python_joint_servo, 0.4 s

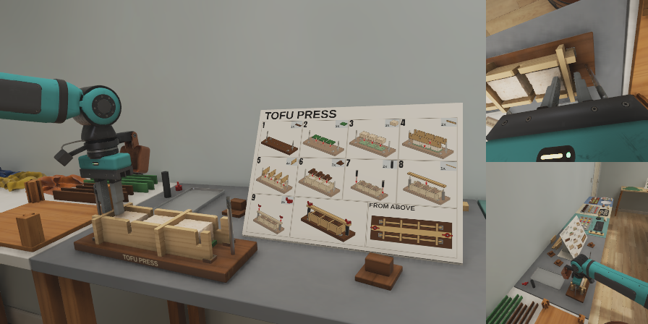R joints 7 -13 115 -1 78 -19, 516 -56 934, 0 -1 -100, -21 98 -1, 28. Base. Camera 126 -773 1185, 75 63 -22, 63 -77 -7
arm.servo_j([0.116, -0.227, 2.009, -0.014, 1.353, -0.329])
arm.gripper.move(0.028)
base.move(0.000, 0.000, 0.000)

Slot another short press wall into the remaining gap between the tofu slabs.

arm.servo_j([0.121, -0.198, 1.943, -0.005, 1.362, -0.255])
